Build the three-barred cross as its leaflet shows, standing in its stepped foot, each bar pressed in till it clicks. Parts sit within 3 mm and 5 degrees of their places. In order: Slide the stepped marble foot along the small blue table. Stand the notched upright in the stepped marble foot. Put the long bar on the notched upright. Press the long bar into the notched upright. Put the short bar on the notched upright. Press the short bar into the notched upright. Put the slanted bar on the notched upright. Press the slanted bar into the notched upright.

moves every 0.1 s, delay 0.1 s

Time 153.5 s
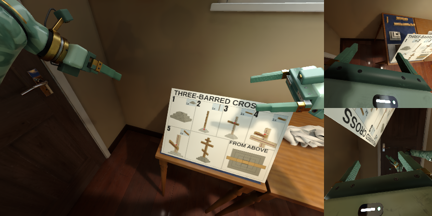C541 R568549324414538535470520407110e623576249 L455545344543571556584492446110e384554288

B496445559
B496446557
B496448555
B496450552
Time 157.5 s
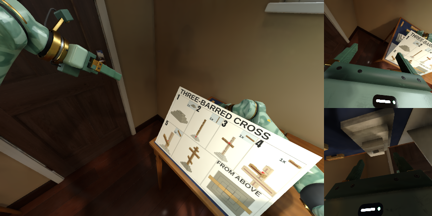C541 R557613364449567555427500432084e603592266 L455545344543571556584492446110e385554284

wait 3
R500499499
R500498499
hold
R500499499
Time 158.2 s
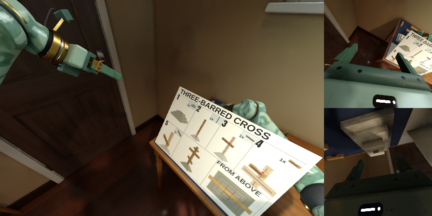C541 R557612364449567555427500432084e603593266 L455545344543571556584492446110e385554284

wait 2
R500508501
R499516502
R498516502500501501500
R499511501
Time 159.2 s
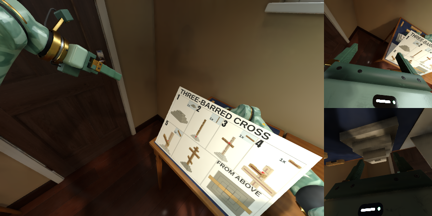C541 R557619365449566555426499433084e601595265 L455545344543571556584492446110e385554284

R500500500500500500460
R500499500500500500460
R499499499500500500460
R499499499500500500490
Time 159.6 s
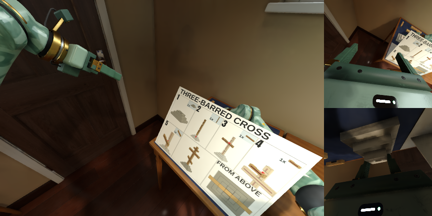C541 R557619365449567555426499433048e601595265 L455545344543571556584492446110e385554284

R499499499500500500490
R499499499500500500490
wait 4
R507499499500506500500
R516498499500512500500
R524498499500516500500
R526498499500518499500
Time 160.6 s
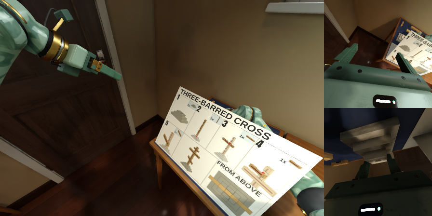C541 R560619365454567559421499439048e602596263 L455545344543571556584492446110e385554284

R526498498500518499500
R523498498500517499500
R518498499500513499500
R512498499500509499500
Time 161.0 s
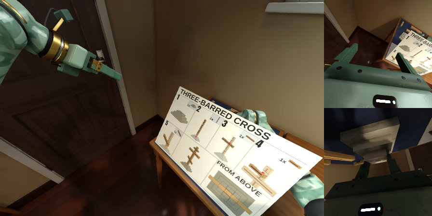C541 R570619365471567568408499462048e603598258 L455545344543571556584492446110e385554284

R507498499500505499500
hold
hold
R500498499500500499522
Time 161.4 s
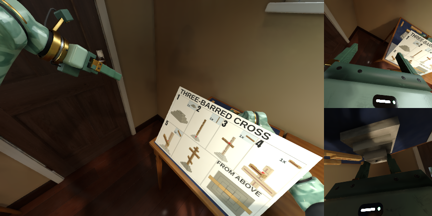C541 R574619365477567570405499470048e603598257 L455545344543571556584492446110e385554284

hold
hold
hold
R500499499
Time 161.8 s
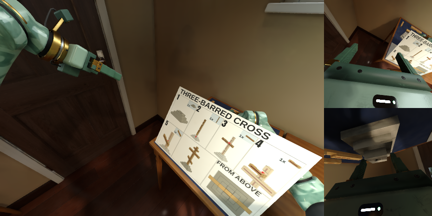C541 R574619365478567571405500470070e604598257 L455545344543571556584492446110e385554284

R501490495
R504481491500499500500e518487498
R516479487500495498500e530478493
R529483484499491497500
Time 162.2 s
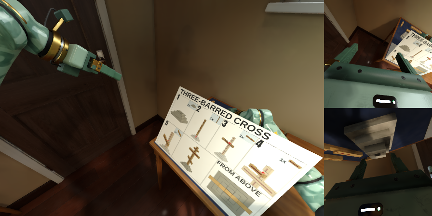C541 R575614362477567570405500469070e607596257 L455545344543571556584492446110e385554284

R540492484498488498500
R546500485498486499500
R549504485498486500500
R549504485498487501500
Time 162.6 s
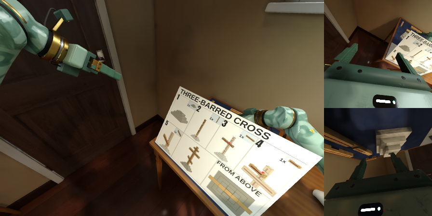C541 R593611356467570564412502452070e620586251 L455545344543571556584492446110e385554284

R549503486498489502500e511486495
R548503486498490502488
R547502485498490501500
R545501485498490500500
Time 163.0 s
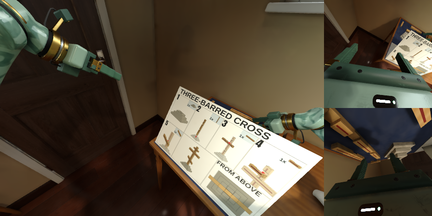C541 R614613350455570555422499438058e625579248 L455545344543571556584492446110e385554284

R541503487499492499500
R535506489500493497500
R523513493500495497500
R512517498
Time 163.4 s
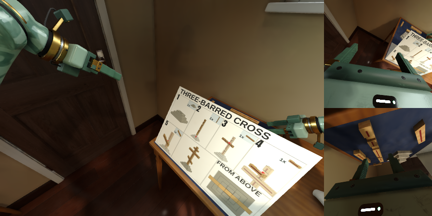C541 R630615345450571549429500429058e627573251 L455545344543571556584492446110e385554284

R504514500499499499500
R501507500
R499503500500500499500
hold
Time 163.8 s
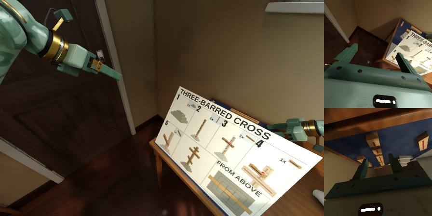C541 R632620345450572548431500428058e626573254 L455545344543571556584492446110e385554284

hold
hold
R499506500
R497512501500501501500
R497514502
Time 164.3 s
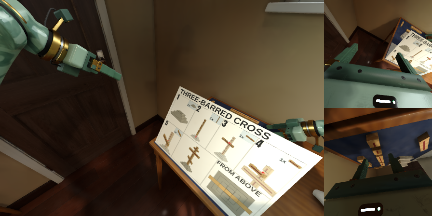C541 R632621345450572548430500428058e626574254 L455545344543571556584492446110e385554284

R497512501
R497510501
R499507500501500500500
R499503500
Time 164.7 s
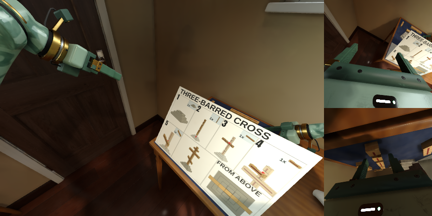C541 R630627346450571549430499429058e624576256 L455545344543571556584492446110e385554284

hold
hold
R500499500500500500460
R500500500500500500460
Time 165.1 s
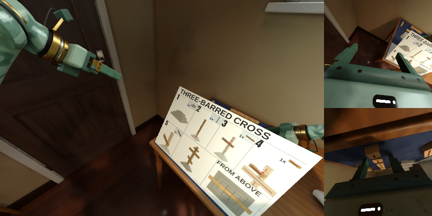C541 R630628346450571549430500429058e623577256 L455545344543571556584492446110e385554284

R500500499500500500460
R500500499500500500477
hold
hold
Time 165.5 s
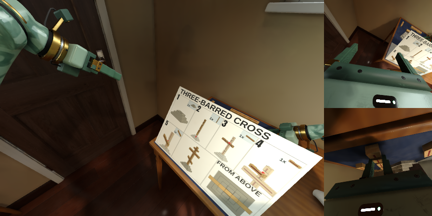C541 R630628346450571549430500429023e623577256 L455545344543571556584492446110e385554284

hold
R500489500
R499478500501499500500
R496467501505496499500
R492462502510492497500e507495490
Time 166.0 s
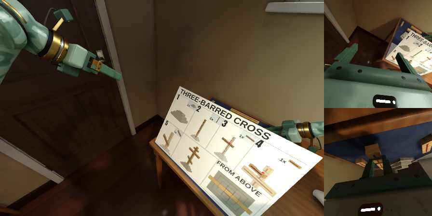C541 R630622346450571549431501428023e625575255 L455545344543571556584492446110e385554284

R488457503513489496500
R484455504514489496500
R481453505514489496500
R477453504513489496500
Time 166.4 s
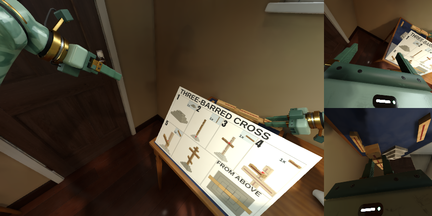C541 R624604347446564554443520420023e628572250 L455545344543571556584492446110e385554284

R475453504513489495500
R474455504513489495500
R472456504513489495500
R470456504512489495500
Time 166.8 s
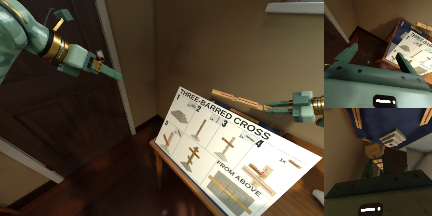C541 R613584349442558557459540418023e630568248 L455545344543571556584492446110e385554284

R468458503512490494500e498497509
R467460503512490494500
R465461503512490494500
R464464503511490494500
